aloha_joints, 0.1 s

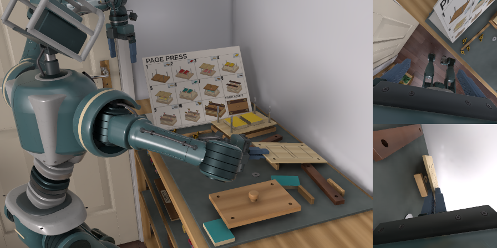R joints 74 79 -108 127 -15 -78 22, 477 -420 65, 85 -47 -22, 19 -11 97, 5. L joints 138 36 -106 99 -50 99 -120, 389 150 310, 0 0 -100, 0 -100 0, 110. Torso joints 364. Base. Camera -485 -1026 708, 64 63 -43, 69 -72 -4
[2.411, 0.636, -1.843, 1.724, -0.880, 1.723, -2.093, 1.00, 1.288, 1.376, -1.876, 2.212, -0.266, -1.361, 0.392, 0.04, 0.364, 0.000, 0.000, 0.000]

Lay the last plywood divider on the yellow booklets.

[2.412, 0.637, -1.843, 1.724, -0.880, 1.724, -2.093, 1.00, 1.327, 1.414, -1.834, 2.263, -0.220, -1.363, 0.324, 0.00, 0.364, 0.000, 0.000, 0.000]
